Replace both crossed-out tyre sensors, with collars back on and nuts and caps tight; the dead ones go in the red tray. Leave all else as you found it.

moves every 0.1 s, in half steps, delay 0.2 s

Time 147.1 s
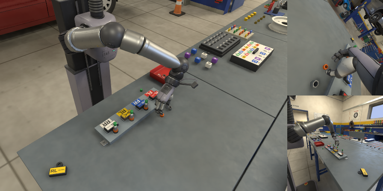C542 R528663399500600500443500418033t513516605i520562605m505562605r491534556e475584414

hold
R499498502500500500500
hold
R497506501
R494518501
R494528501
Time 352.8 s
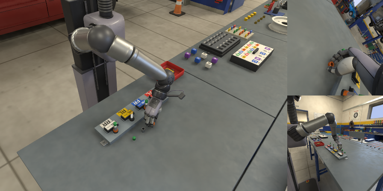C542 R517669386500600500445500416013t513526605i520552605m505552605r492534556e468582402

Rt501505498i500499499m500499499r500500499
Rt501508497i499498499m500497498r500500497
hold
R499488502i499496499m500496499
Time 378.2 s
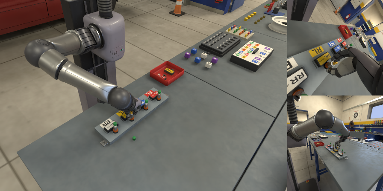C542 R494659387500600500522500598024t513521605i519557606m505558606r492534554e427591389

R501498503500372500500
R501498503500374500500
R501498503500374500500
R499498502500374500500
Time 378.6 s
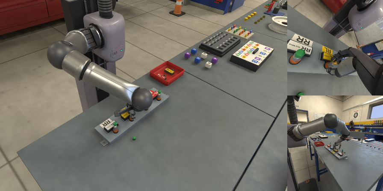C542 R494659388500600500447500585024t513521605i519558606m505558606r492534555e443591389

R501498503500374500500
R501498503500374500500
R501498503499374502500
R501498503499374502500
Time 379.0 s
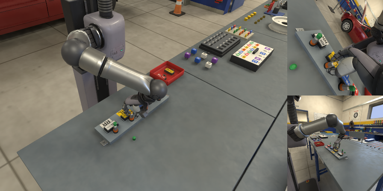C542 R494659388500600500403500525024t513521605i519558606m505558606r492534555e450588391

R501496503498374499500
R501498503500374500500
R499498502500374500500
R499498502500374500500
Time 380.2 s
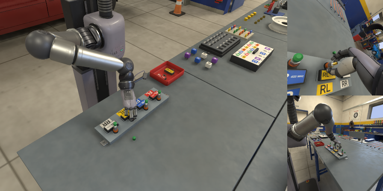C542 R494659388500600501547501412024t513521605i519558606m505558606r492534555e413589393

R503498502498456499500
hold
hold
hold
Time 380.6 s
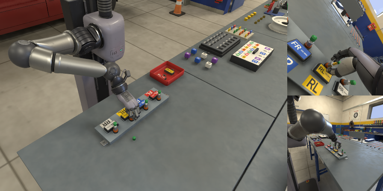C542 R494659388500600500576500435024t513521605i519558606m505558606r492534555e403596395

Rt500505500i500495500m500495500
R500498500500502500500t500506500i500494500m500494500
R502498501500504500500t500506500i500494500m500494500
Rt500505500i500494500m500494500
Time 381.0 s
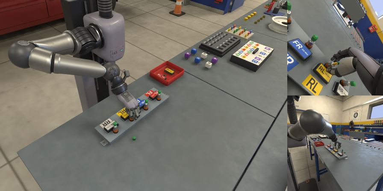C542 R494659388500600500576500435016t513525605i519553606m505553606r492534555e403596395

R502500501499504502500t500505500i500494500m500494500
R502500501499506502500t500505500i500494500m500494500
R500500500500508500500t500500499i500493500m500499499
R501500503500516500500t500505498i500498499m500497498
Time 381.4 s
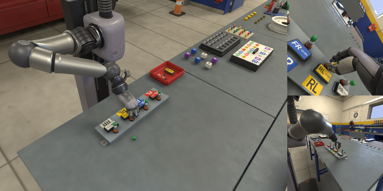C542 R494659388500600500574500433009t513527605i520548606m505549607r492534555e404595395

R499500502500550500500t500510497i499497498m500495497r500500499e540474491
R501500503500586500500t501514496i499497498m500493497r500500497
R502500501500614500500t501511497m499494498
R503500502500624500500
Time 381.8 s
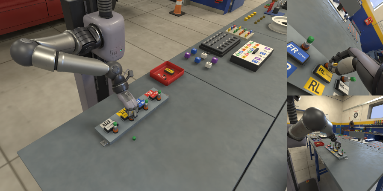C542 R494659388500600501547501412007t512528605i520546606m506549606r492534553e410591393

R502500501499628502500t502511497m499493497r500500498
R502500501497628501500t502512496i499495498m500492496r500500498e619476499
R502500501497628501500t502513496r500500498
R501500503498628499500r500500498
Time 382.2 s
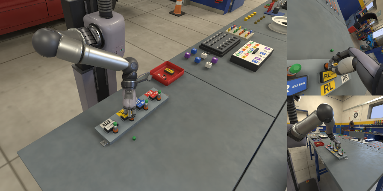C542 R494659387500600500472500404006t513528605i520546605m505549606r492534551e433582392

R501498503500626500500t501513496r500500498
R501498503500626500500r500501498
R501498503500626500500
R501498503500628500500
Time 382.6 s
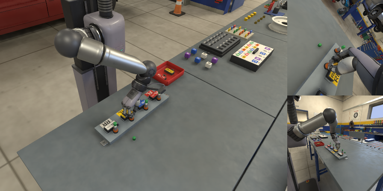C542 R494659387500600500418500442006t513528605i520546605m506549606r492534549e447583393

R501500503500628500500
R501500503500626500500r500501499
R501500503499626502500
R501498503500626500500
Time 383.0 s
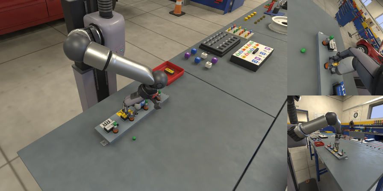C542 R494659388501600500403500525006t513529605i520546605m506549606r492535548e450587392

R502498501500626500500
R500500500500628500500
R500500500500628500500
R501500503500628500500
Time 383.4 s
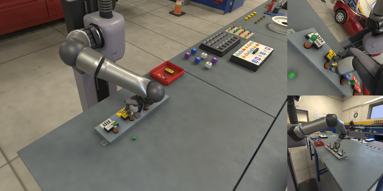C542 R494659387500600500449500586006t513529605i520546605m506549606r492536547e445590390

R501500503500626500500
R501500503502626501500
R501500503502626501500
R502500501500628500500
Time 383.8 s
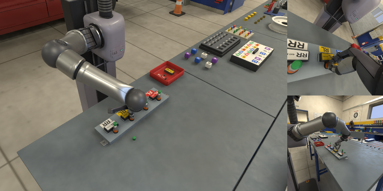C542 R494659387500600499523501597006t513529605i520546605m506549606r492536547e429590389

R502500501500628500500e392510523
R502500501501628498500
R503500502501626498500
R503500502501620498500e463436543
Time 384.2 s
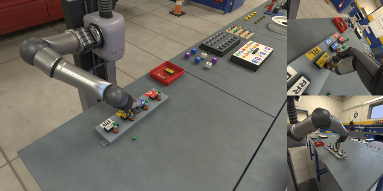C542 R494659387499600499579501561006t513529605i520546605m506549606r492536547e411591393

R502498504501584498500
hold
hold
R501500498
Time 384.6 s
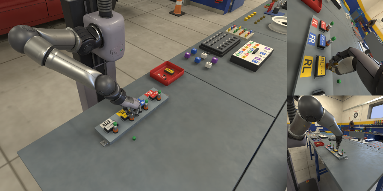C542 R494659388500600500599500510006t513529605i520546605m506549606r492536547e407582398

hold
hold
Rt501510497i499496499m499494498
R502500501500496500500t500503499i500499499m500498499
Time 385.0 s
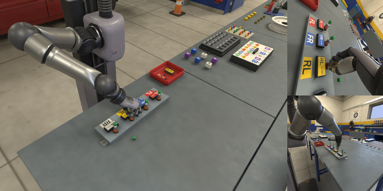C542 R494659388500600500600500510006t513529605i520546605m506549606r492536547e407582399

R502500501500490500500t500499500i500501500m500501500
R502500501500476500500t500498500i500502500m500502500
R502500501500444500500t500497500i500503500m500503500
R500500500500410500500t500496500i500504500m500504500
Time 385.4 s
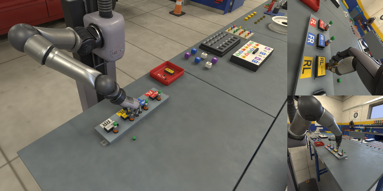C542 R494659388500600500599500516009t513527605i520547605m505551606r492536547e406584398

R498498499500386500500t500493500i500509500m500507500r500499504
R500498500501376498500t500496500i500508500
R503496502501372498500m500503499r500499505
R504498505501372498500r500499504
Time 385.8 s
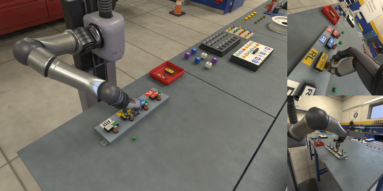C542 R493659387499600500565501576023t513521605i520556605m505558606r492535551e413592391

R502498504501372498500r500499504
R501498503501372498500
R501498503500372500500
R501498503500372500500
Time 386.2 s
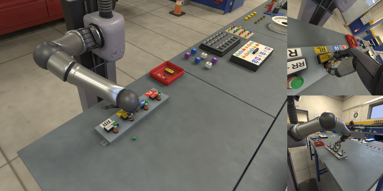C542 R494659387500600500493500600024t513521605i520557605m505558605r492533555e431592388

R501498503500374500500
R501498503500374500500
R501498503500374500500
R501498503500374500500
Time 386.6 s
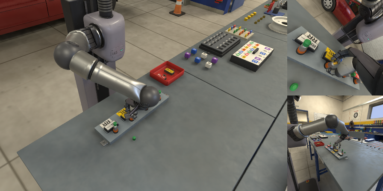C542 R494659387500600500426500567024t513521605i520557605m505558605r492533555e445591389

R501498503500374500500
R501498503498374499500
R499498502498374499500
R501498503500374500500
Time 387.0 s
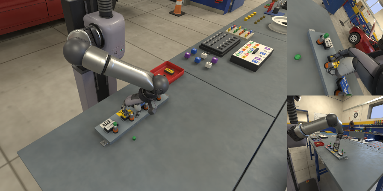C542 R494659387500600500400500506024t513521605i520557605m505558605r492533555e450588391

R501498503499374502500
R501498503499374502500
R501498503500374500500
R501498503500374500500
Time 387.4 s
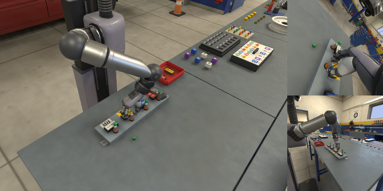C542 R494659387500600500424500435024t513521605i520557605m505558605r492533555e445583392

R499498502500372500500
R501498503500372500500
R501498503500374500500e373538498
R502498504498374499500
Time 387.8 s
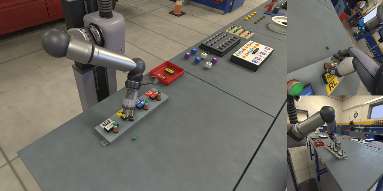C542 R494659387500600501492501400024t513521605i520557605m505558605r492533555e430583392

R501498503498374499500
R501498503498380499500
R502498504498414499500
R503498502
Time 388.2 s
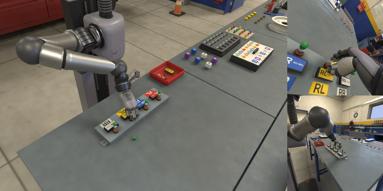C542 R494659388500600501562501422024t513521605i520557605m505558605r492533555e407594393

hold
hold
hold
Rt500505500i500496500m500496500
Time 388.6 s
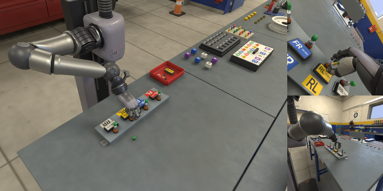C542 R494659388500600500576500435024t513521605i520557605m505558605r492533555e403597395

R500498500500502500500t500506500i500495500
R502498501500504500500t500506500i500495500m500496500
Rt500505500i500495500m500495500
R502500501500504500500t500505500i500495500
R502500501500506500500t500505500i500495500m500495500
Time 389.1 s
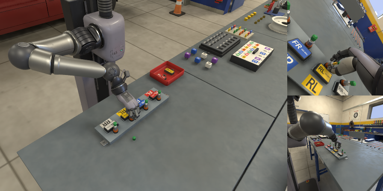C542 R494659388500600500575500434014t513526605i520552605m505554605r492533555e403597394

R502500501500508500500t500501500i499494500m499500500
R501500503499516502500t500505498i499498499m500499499
R499500502499548502500t500510496i499498498m500497498r500501499
R499500502499586502500t501513496i499497498m500495498r500500497e583446484
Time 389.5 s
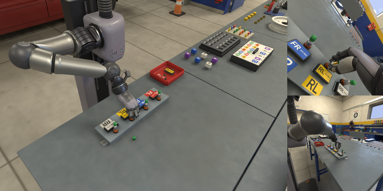C542 R494659387500600500572500430009t513528605i520548606m505551605r492533555e404596394

R502500501500614500500t501509497i499497499m500496498
R503500502500626500500m500495498r500500498
R503500502498628499500t501509497i499496499m500494498r500500498
R502498501498628499500t501510497r500500498
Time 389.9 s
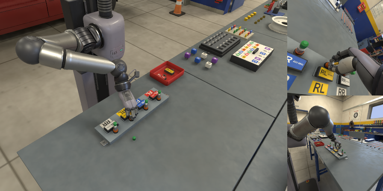C542 R494659387500600501520501402007t513530604i520548605m505552605r492534552e421586392

R502498501498628499500t501511496m499493497r500500498
R502498501500628500500r500500498
R501500503499626502500r500500498e574514502
R501500503499626502500i499496498r500501498
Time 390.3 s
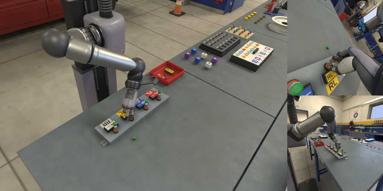C542 R494659387501600500446501416006t512530604i520548605m505551605r492534550e441582392

R501500503499626502500e547514503
R501498503500626500500e537506506
R501498503500628500500r500501499
R501498503500628500500
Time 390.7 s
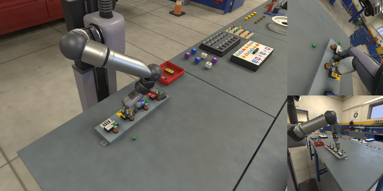C542 R494659387500600500405500468006t512530604i519548605m505551605r492535548e450585393

R501498503500626500500
R499498502500626500500
R499498502500626500500e455522481
R501498503500628500500
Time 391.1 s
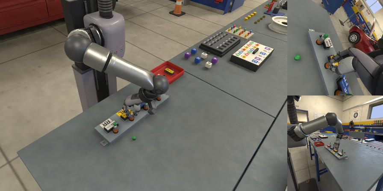C542 R494659387500600500415500552006t512530604i519548605m505551605r492536547e449588391

R501498503500628500500
R501500503500626500500
R501498503500626500500
R501498503500626500500
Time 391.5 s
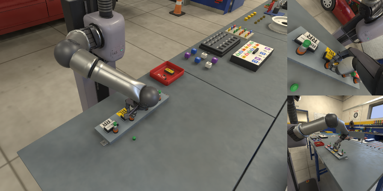C542 R494659387500600500466500594006t512530604i519548605m505551605r492536547e438590389

R501498503500628500500
R501500503502628501500
R501500503500628500500
R502498501500626500500
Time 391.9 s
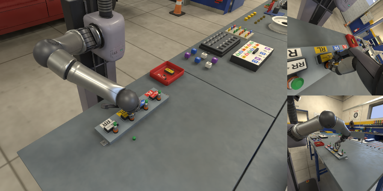C542 R494659387500600499550501587006t512530604i519548605m505551605r492536547e420590390

R503498502501626498500
R505498503501620498500e474422548
R503498502502584497500
R500498500501544498500
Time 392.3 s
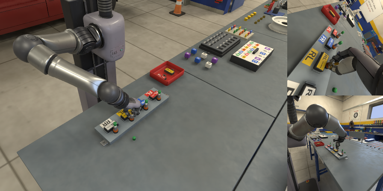C542 R494660387499600499593501537006t512530604i519548605m505551605r492536547e408585396

hold
hold
hold
hold
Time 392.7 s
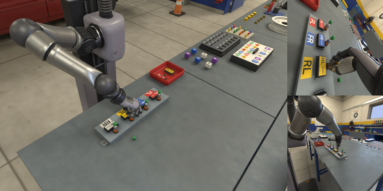C542 R494659387500600500600500510006t512530604i519548605m505551605r492536547e409579400

Rt501508498i500498499m500495498
R502498501500496500500t500503500i500499500m500498500
R502498501500488500500t500499500i500501500m500501500
R502500501500476500500t500498500i500502500m500502500
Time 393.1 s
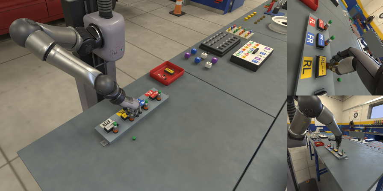C542 R494659387500600500600500510007t512530604i520548605m505551605r492536547e409579399

R502500501500444500500t500497500i500504500m500503500
R502500501500410500500t500496500i500505500m500504500
R500500500500386500500t500493499i500507500m500505500r500499503
R500498500500376500500m500503500r500499504
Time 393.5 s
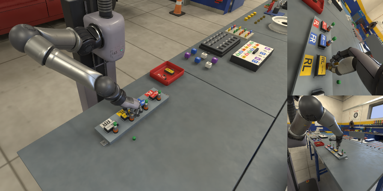C542 R494660388499600500592501539014t512526605i520551605m505554605r492536547e408588395

R502498501501372498500t500496500r500499505
R502496504501372498500t500499500r500499505
R502498504501372498500
R502498504501372498500i500501500
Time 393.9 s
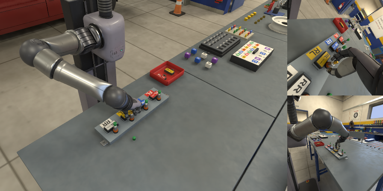C542 R494660387499600500549501587023t512521604i520556605m505557605r492534552e422592389

R501498503500372500500r500500501
R501498503500374500500r500500501
R501498503500374500500
R501498503500374500500
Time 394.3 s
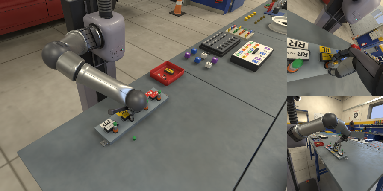C542 R494659387500600500465500594023t512521604i520557605m505557605r492534555e440591389

R501498503500374500500
R501498503500374500500
R499498502498374499500
R499498502498372499500
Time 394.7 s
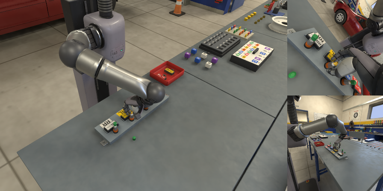C542 R494660387500600500414500551024t512521604i520558605m505557605r492534555e449589391

R501498503500372500500
R501498503499374502500
R501498503499374502500
R501498503500374500500
